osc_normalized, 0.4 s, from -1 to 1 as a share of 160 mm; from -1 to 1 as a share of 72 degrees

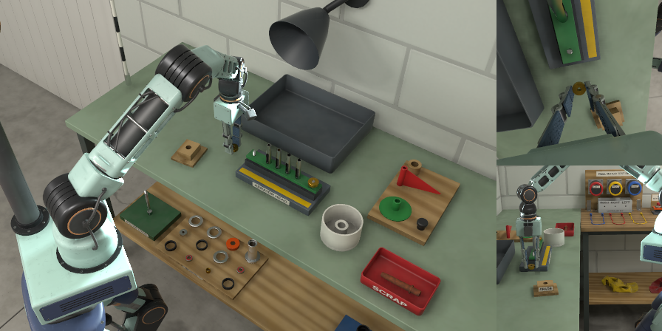R 515 285 866, 0 1 -100, -84 -54 -1, 29. Base. Camera 45 -849 2025, 29 64 -71, 91 -42 -1

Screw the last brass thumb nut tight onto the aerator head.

[0.066, -0.122, 0.326, 0.001, -0.004, 0.579, 0.66, 0.000, 0.000, 0.000]
